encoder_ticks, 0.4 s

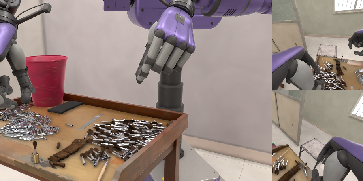R joints -21 126 -19 105 5 -4 148, 713 -740 145, 15 28 -95, 91 -41 3, 20, tips 29 47 197, 30 111 198, 11 76 130, -17 71 116, -37 69 104. L joints 86 -5 -87 87 48 -63 95, 666 -381 206, -15 -46 -88, -97 23 4, 18, tips 26 -48 218, 27 -108 220, 11 -76 130, -17 -70 116, -37 -68 105. Torso joints 411. Camera 1466 -625 367, -93 26 -25, 27 96 0
1811,3476,1831,3246,2105,2004,3734,20,29,47,197,30,111,198,11,76,130,-17,71,116,-37,69,104,3022,1991,1058,3035,2596,1330,3133,18,26,-48,218,27,-108,220,11,-76,130,-17,-70,116,-37,-68,105,411

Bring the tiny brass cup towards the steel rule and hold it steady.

1733,3398,1915,3226,2127,1936,3746,16,28,47,198,30,107,197,11,76,129,-17,71,114,-36,69,103,2956,1939,1035,2965,2522,1459,3169,1,27,-62,216,29,-94,217,11,-76,127,-17,-71,113,-36,-69,102,411
